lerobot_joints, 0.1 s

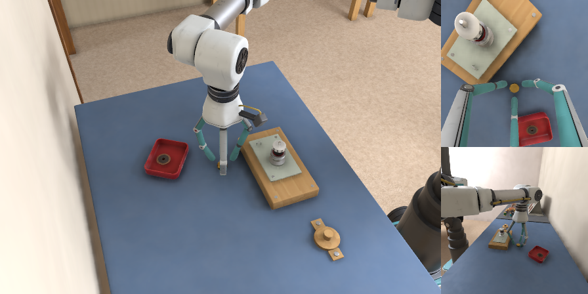R joints 93 41 -85 90 -93 92 -147, 579 -147 23, 0 0 -100, 96 27 0, 40, tips 0 -26 199, 23 13 199, -23 13 199. Torso joints 256. Camera 748 445 759, -18 -64 -75, -96 26 0
{"j1.pos": 93.0, "j2.pos": 41.4, "j3.pos": -84.9, "j4.pos": 90.2, "j5.pos": -93.3, "j6.pos": 92.4, "j7.pos": -146.9, "grip.pos": 23, "thumb_x.pos": 0.0, "thumb_y.pos": -26.2, "thumb_z.pos": 199.4, "index_x.pos": 22.9, "index_y.pos": 13.0, "index_z.pos": 199.3, "middle_x.pos": -22.6, "middle_y.pos": 13.0, "middle_z.pos": 199.1, "t1.pos": 256.1}

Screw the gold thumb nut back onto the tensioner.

{"j1.pos": 92.2, "j2.pos": 41.5, "j3.pos": -85.2, "j4.pos": 90.3, "j5.pos": -93.9, "j6.pos": 91.5, "j7.pos": -146.9, "grip.pos": 23, "thumb_x.pos": 0.0, "thumb_y.pos": -26.3, "thumb_z.pos": 199.4, "index_x.pos": 22.9, "index_y.pos": 13.1, "index_z.pos": 199.3, "middle_x.pos": -22.8, "middle_y.pos": 13.0, "middle_z.pos": 199.1, "t1.pos": 256.1}
